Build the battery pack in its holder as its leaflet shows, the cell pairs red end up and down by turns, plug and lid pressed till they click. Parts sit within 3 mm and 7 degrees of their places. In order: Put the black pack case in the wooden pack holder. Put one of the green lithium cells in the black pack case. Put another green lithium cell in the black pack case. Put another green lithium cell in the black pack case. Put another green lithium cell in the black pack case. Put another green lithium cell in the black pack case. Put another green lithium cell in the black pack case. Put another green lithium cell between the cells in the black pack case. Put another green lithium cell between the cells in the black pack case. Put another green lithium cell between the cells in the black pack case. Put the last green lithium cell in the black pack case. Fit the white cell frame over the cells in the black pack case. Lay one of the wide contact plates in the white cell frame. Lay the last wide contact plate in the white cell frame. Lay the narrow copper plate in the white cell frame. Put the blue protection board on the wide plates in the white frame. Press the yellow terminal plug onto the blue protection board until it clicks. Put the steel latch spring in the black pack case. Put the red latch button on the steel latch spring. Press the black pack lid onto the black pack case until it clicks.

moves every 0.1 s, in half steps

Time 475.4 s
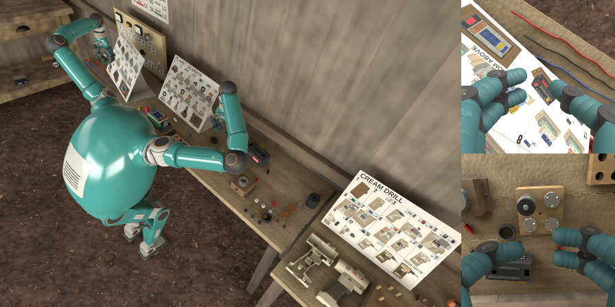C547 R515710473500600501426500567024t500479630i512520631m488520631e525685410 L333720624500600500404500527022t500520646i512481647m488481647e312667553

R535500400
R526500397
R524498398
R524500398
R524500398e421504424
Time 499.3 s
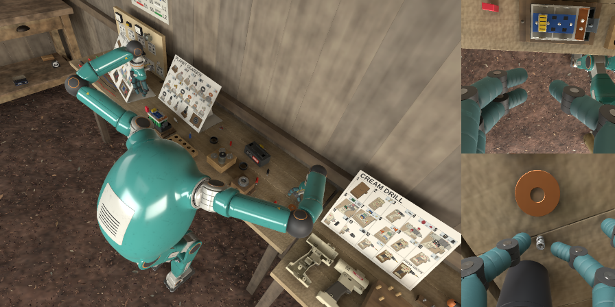C547 R615764422500600500451500587043t500484646i512570647m488520646e580697357 L406711540500600500573500432021t500520645i512482646m488482647e352681497

Rm500496499
Rt500504500
Rt500504500i500501500m500496500
Rm500497500
Ri500501500m500497500
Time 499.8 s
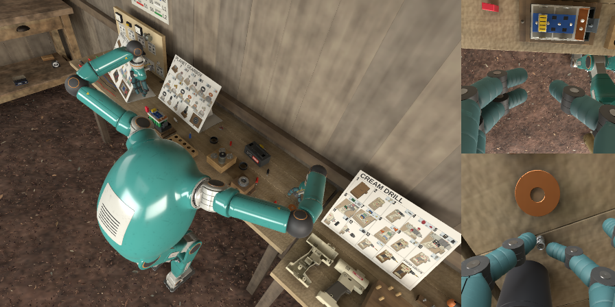C547 R615764422500600500451500587036t500490646i512571647m488515646e580696357 L406711540500600500573500432021t500520645i512482646m488482647e352681497

Ri500501500m500496499
Ri500501500m500496499
Ri500502499m500496499
Rm500496499
Rt500501499
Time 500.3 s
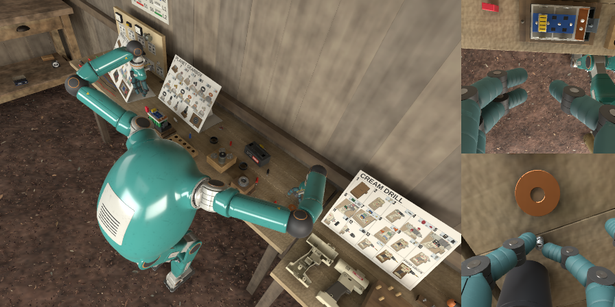C547 R615764422500600500451500587035t500490646i512573646m488511645e580696357 L406711540500600500573500432021t500520645i512482646m488482647e352681497

Rt500502498m500496499
Rt500503498
R500496500i500499501 Lt500503500i500497500m500497500
R500476500t500503500
R496450503500502500500i500500501
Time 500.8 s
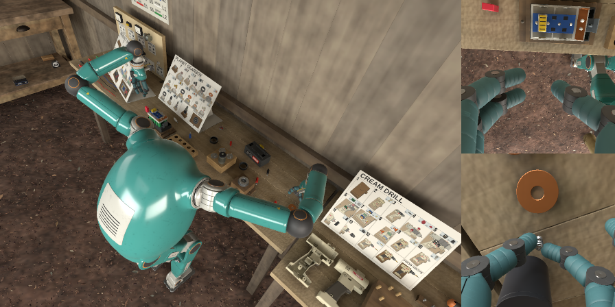C547 R615760422500600500452500587034t500491645i512573647m488510645e580696357 L406711540500600500573500432026t500522645i512479646m488479647e352681497

R489424506500508498500t500503500i500501500
R481408511502512498500
R478402515502514498500e494476503
R474406516501516496500e499482506
R463426521501514496500e501490508
